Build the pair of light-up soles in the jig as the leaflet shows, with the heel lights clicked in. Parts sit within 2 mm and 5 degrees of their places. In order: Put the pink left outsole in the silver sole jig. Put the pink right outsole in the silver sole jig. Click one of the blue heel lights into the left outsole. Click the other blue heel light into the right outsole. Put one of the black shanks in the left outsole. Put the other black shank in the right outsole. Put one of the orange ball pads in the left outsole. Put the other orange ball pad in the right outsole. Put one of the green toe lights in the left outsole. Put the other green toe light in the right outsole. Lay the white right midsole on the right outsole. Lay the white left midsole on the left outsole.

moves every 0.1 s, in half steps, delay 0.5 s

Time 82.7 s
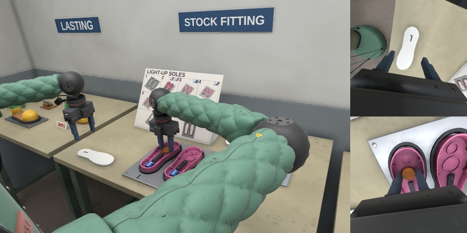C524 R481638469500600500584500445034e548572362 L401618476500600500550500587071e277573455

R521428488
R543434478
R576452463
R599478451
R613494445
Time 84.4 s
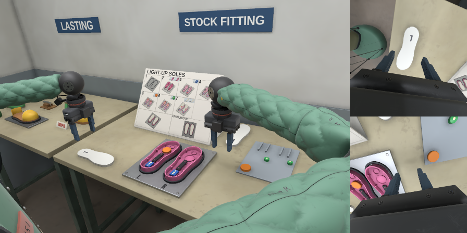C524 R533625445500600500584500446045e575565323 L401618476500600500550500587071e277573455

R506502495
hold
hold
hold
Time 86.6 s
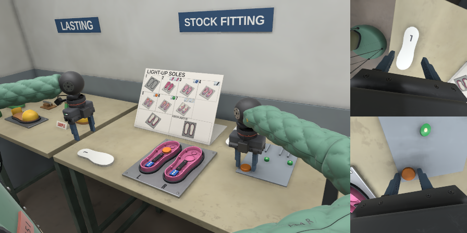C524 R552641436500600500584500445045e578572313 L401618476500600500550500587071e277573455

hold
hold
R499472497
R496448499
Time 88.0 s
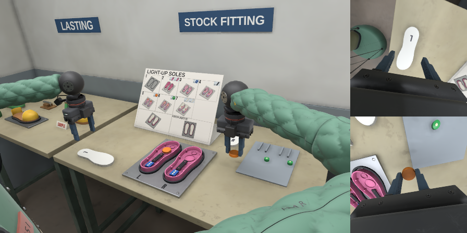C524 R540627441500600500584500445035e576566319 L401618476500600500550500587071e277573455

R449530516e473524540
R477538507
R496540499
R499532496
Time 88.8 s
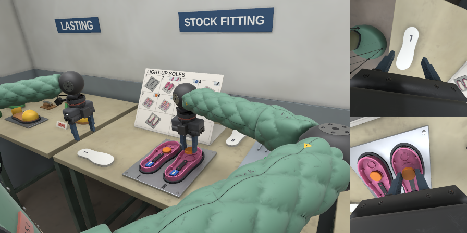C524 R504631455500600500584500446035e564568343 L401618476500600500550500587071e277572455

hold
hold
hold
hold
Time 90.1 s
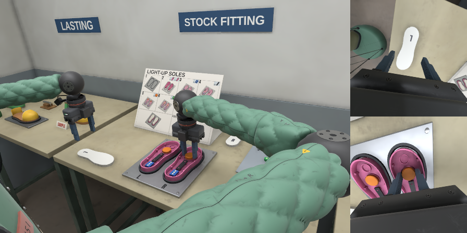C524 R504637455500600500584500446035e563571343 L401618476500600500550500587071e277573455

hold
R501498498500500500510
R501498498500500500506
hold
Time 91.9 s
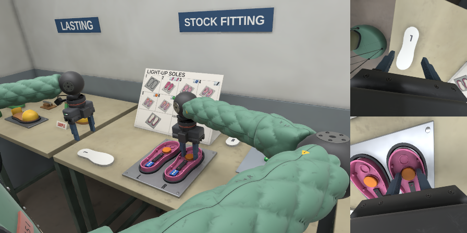C524 R504638455500600500584500446041e563572343 L401618476500600500550500587071e277573455

R635496475
R635498475
R634496474
R632496474
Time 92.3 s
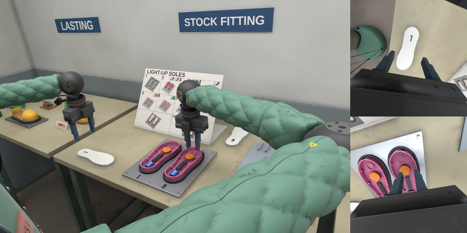C524 R510626454500600500584500445029e566565340 L401618476500600500550500587071e277573455

R635496475
R634498474
R632506474
R629514475
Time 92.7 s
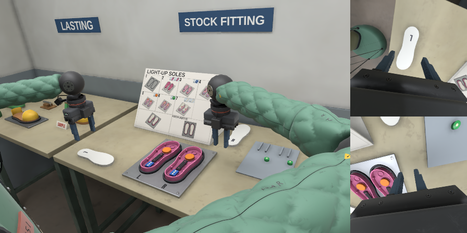C524 R536624449500600500584500446029e573564327 L401618476500600500550500587071e277573455

R609528479
R587536483
R558536489
R538524493
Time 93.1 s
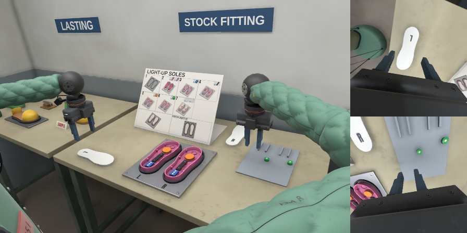C524 R564624444500600500584500446029e577564318 L401618476500600500550500587071e277573455

R519512493
R506502495
hold
hold
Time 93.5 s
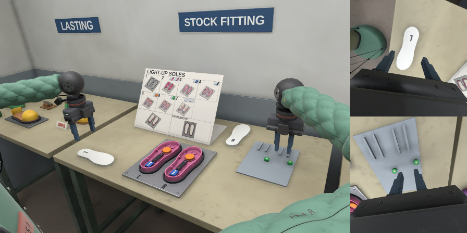C524 R587630440500600500584500445029e579567313 L401618476500600500550500587071e277573455

hold
hold
hold
hold
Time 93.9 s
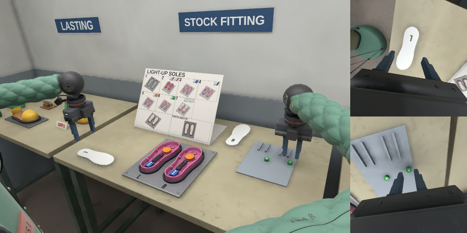C524 R592634439500600500584500446029e579569313 L401618476500600500550500587071e277573455

R499512496
R501526496
R501534496
R501524498502502501500
R499512497
R499502497
hold
R499498497500500500484
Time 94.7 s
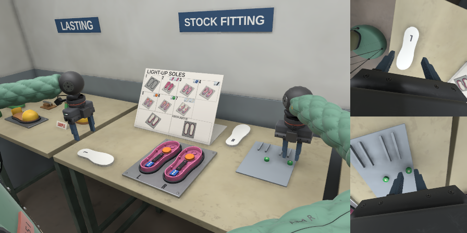C524 R592637439500600500584500446029e579570313 L401618476500600500550500587071e277573455

hold
hold
hold
hold
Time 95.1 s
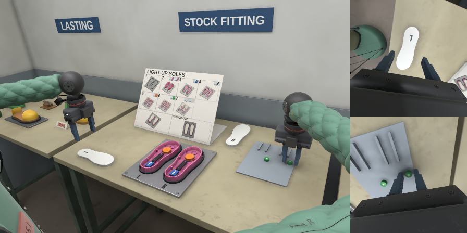C524 R592640439500600500583500445029e578572313 L401618476500600500550500587071e277573455

hold
hold
hold
R499470497
R496446499
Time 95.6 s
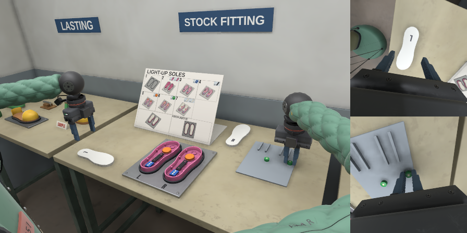C524 R592641439500600500583500445017e578572313 L401618476500600500550500587071e277573455

R482430503
R461436511500498500500
R426456523
R395474536500496500500
R376492541500496500500
R374496543500496500500
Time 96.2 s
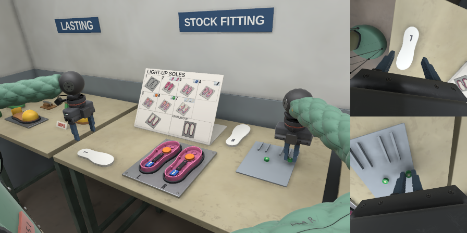C524 R592636439500600500583500445017e579570313 L401618476500600500550500587071e277573455

R372498540500496500500e469500566
R370496541 Le508498509
R372496542500496500500
R374500543
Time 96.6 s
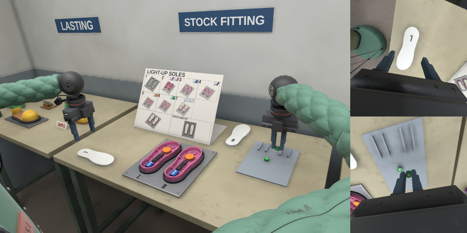C524 R578627444500600500584500446017e577566317 L401618476500600500550500587071e277573455

R371494544501496503500
R369496543501496503500
R372498542
R369496543500496500500
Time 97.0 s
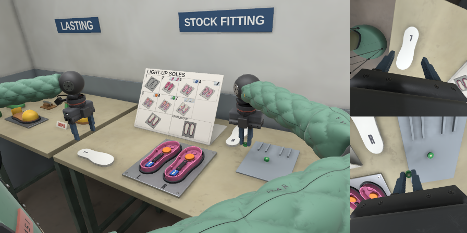C524 R552626453501600500585499448017e572565328 L401617476500600500550500587071e277571455

R374496543500496500500
R376496541502496501500
R388500537502496501500
R407508530
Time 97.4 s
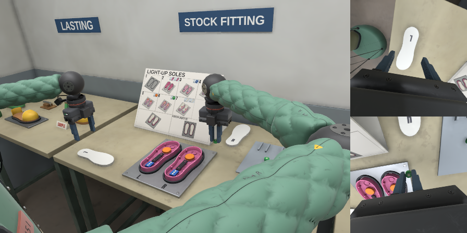C524 R527627463500600500587500450017e565566341 L401618476500600500550500587071e277573455

R442526518
R475542507
R492544500
R499532497
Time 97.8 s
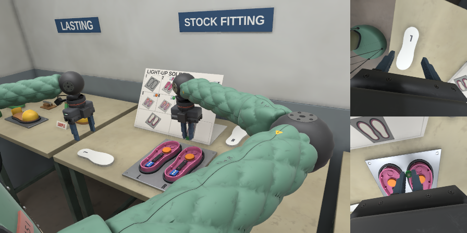C524 R501627472500600500588500453017e553567357 L401618476500600500550500587071e277573455

R501514496
hold
R499496497
hold
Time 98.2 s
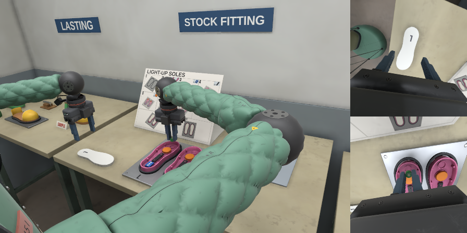C524 R487632477500600500589500454017e546570364 L401618476500600500550500587071e277573455

hold
hold
hold
hold
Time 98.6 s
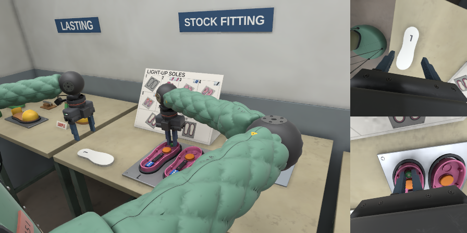C524 R487637477500600500589500454017e546572364 L401618476500600500550500587071e277573455

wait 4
R501504498
R501508498
R499506497
R499500497
R499498496
hold
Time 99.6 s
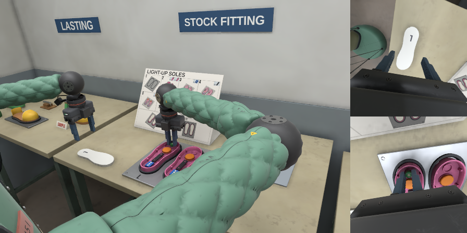C524 R487637477500600500589500454017e546572364 L401618476500600500550500587071e277573455

hold
hold
R501498498500500500510
R501498498501500498505
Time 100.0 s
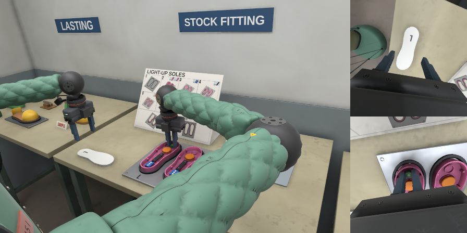C524 R487638477500600500589500454017e546573364 L401618476500600500550500587071e277573455

hold
R499498497500500500500
R499496497
hold
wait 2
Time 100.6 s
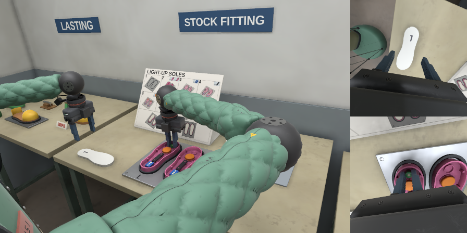C524 R487638477500600500589500454020e546573364 L401618476500600500550500587071e277573455

hold
R501472498
R504446495500500500507
R522426490
R544432480
R578454470500502500500
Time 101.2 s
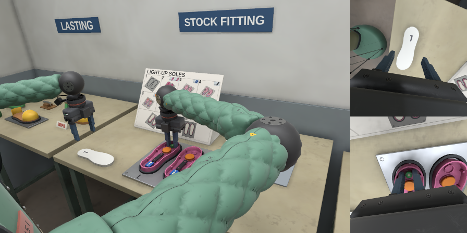C524 R487638477500600500589500454022e546573365 L401618476500600500550500587071e277573455

R606478462500504500500
R618494457500504500500
R620496456500504500500
R616496456500504500500
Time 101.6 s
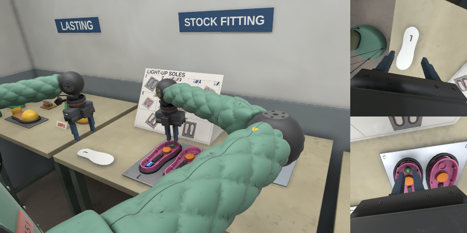C524 R489630477500600500589500454023e547568363 L401618476500600500550500587071e277573455

R620496456500504500500
R616498456500504500500
R620498456500504500500
R618498457500504500500
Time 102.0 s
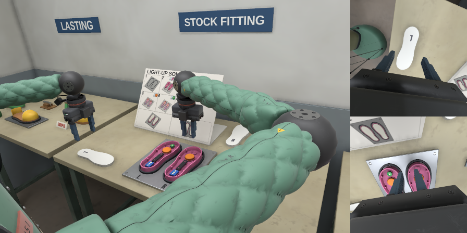C524 R505624471500600500588500452029e557565352 L401618476500600500550500587071e277573455

R620498458500504500500
R615508458499504497500
R607518460499504497500
R590530465500504500500
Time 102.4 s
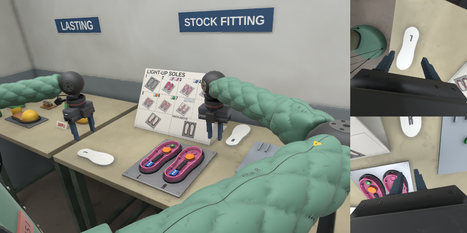C524 R529624462500600500587500450029e567565339 L401618476500600500550500587071e277573455

R571534474
R550532482500502500500
R531520489
R515510492
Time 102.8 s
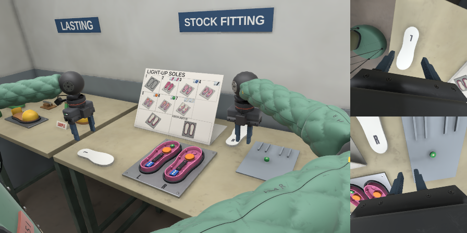C524 R557625453500600500585500447029e573565327 L401618476500600500550500587071e277573455

hold
R501496496
hold
hold
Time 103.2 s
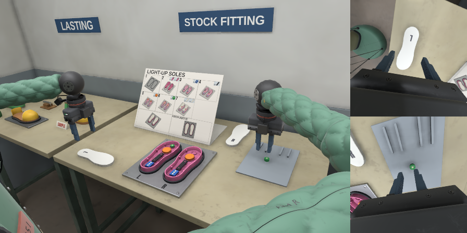C524 R572632447500600500584500446029e576569321 L401618476500600500550500587071e277573455

hold
hold
hold
hold
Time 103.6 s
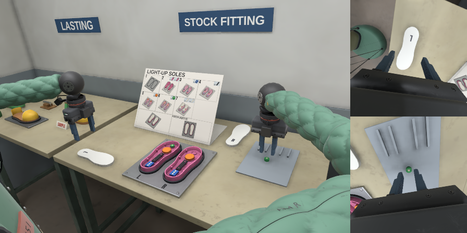C524 R574634447500600500584500445029e576569320 L401618476500600500550500587071e277573455

R499512497
R499528497
R499534496
R499524496
R499512497
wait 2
R501496496501500498484
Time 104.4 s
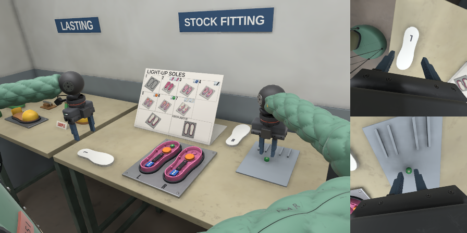C524 R574635447500600500584500445029e576571320 L401618476500600500550500587071e277573455

hold
hold
R499498497
hold
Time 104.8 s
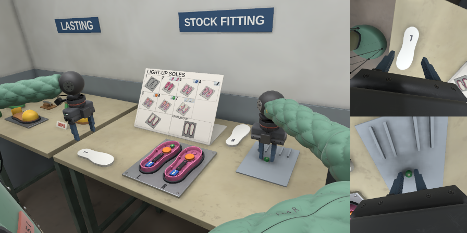C524 R574640447500600500584500445029e576573320 L401618476500600500550500587071e277573455

hold
R499472497
R496448499
R483432501
R463436505499502502500
R428454515499504502500
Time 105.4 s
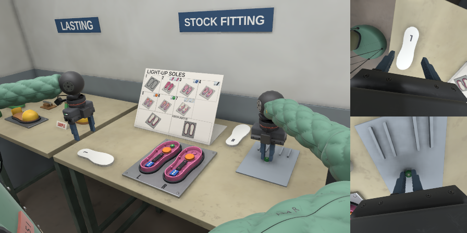C524 R574640446501600500584499445017e576572320 L401618476500600500550500587071e277573455

R399474523500504500500
R374490528500504500500e474494557
R370494529500506500500e471498560 Le508496509
R368496528502506501500
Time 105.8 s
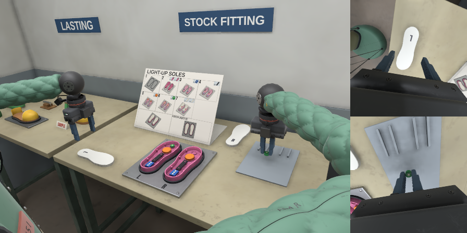C524 R573632447501600500584499445017e576569320 L401618476500600500550500587071e277573455

R370494529502506501500
R373502526499506502500
R374498528499506502500
R387502526
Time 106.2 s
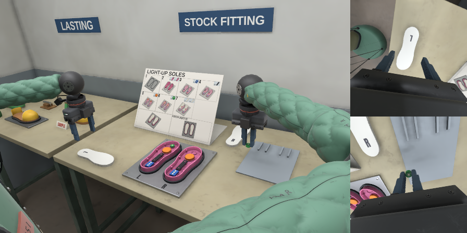C524 R558626451501600500582499443017e573565326 L401618476500600500550500587071e277574455

R411510518500504500500
R445528510
R476540503
R496540499502500501500
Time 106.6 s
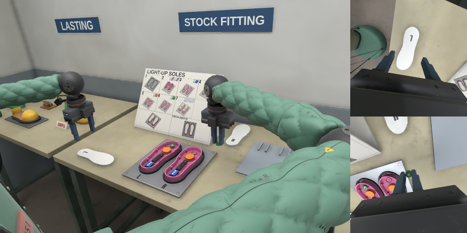C524 R528626458501600500579500439017e567565337 L401618476500600500550500587071e277573455

R499530497
R499516497
hold
hold
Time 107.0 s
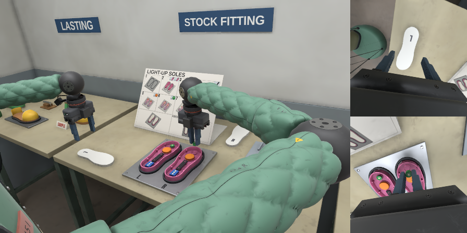C524 R509629463500600499578499437017e561567347 L401618476500600500550500587071e277573455

hold
R501496496
hold
hold
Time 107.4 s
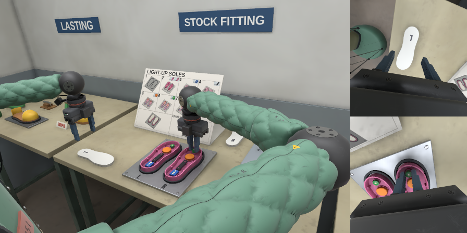C524 R509636463500600500578500437017e560571347 L401618476500600500550500587071e277573455

hold
hold
hold
hold
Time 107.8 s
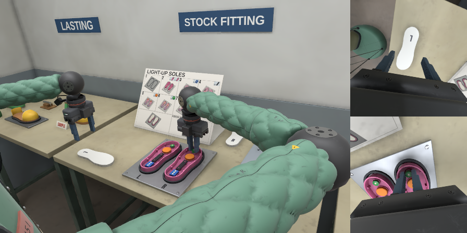C524 R509637463500600500578500437017e560571347 L401618476500600500550500587071e277573455

R501502498
R501508498
R499508497
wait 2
R499498497500500500510
R499498497500500500505
hold
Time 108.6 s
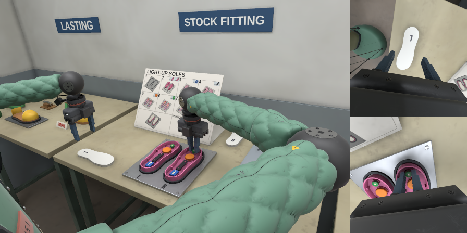C524 R509638463500600500578500437017e560572347 L401618476500600500550500587071e277573455

hold
hold
hold
hold
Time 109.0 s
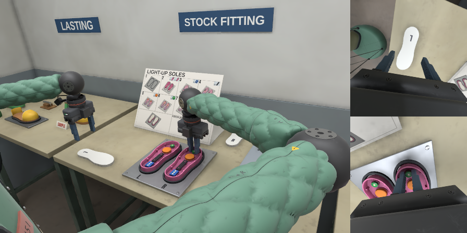C524 R509638463500600500578500437017e560572347 L401618476500600500550500587071e277573455

hold
R501470498
R504444499500500500540
R525426506500496500540
R550434515500494500540
R585454528500490500528
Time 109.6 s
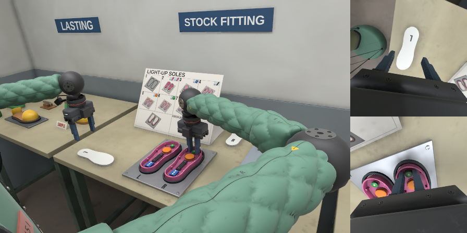C524 R509638463500600500578500437022e560572347 L401618476500600500550500587071e277573455

R608482536500488500500
R624496540500488500500
R622500544
R607514552
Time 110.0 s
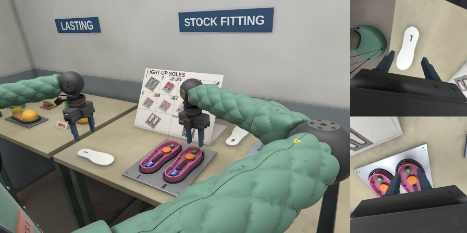C524 R512628464500600500579500439054e561568347 L401618476500600500550500587071e277573455

R593530564
R567540567503502499500
R548540561503504499500
R531532547501504498500
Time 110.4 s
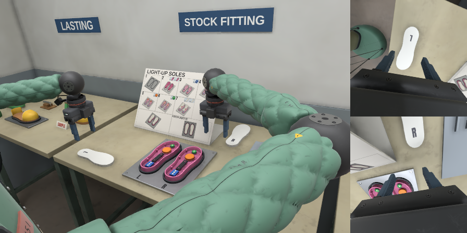C524 R534624472500600499583500445071e561564347 L401618476500600500550500587071e277573455

R520520531
R509508513503502499500
R501502503
R499498497
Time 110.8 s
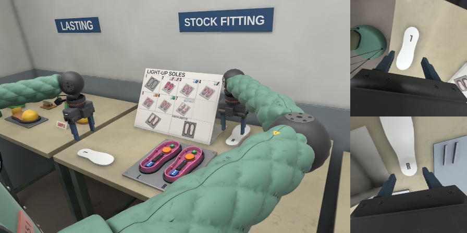C524 R552631485499600500583500444071e554567356 L401618476500600500550500587071e277573455

hold
hold
hold
hold
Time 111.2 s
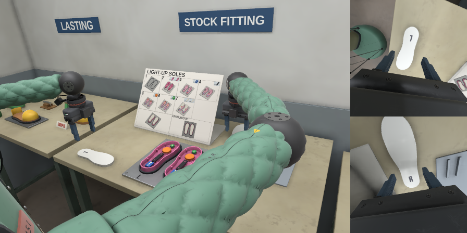C524 R556635491500600500582500443071e547570364 L401618476500600500550500587071e277573455

hold
hold
R499496497
hold
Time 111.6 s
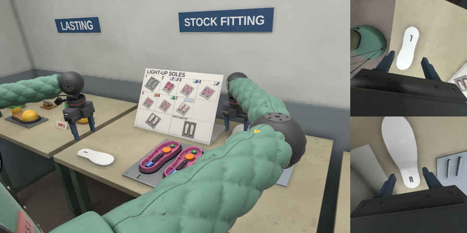C524 R556635491500600500582500443071e547570364 L401618476500600500550500587071e277573455

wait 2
R499510496
R499524496
R499532496
R499524497
R499512497
hold
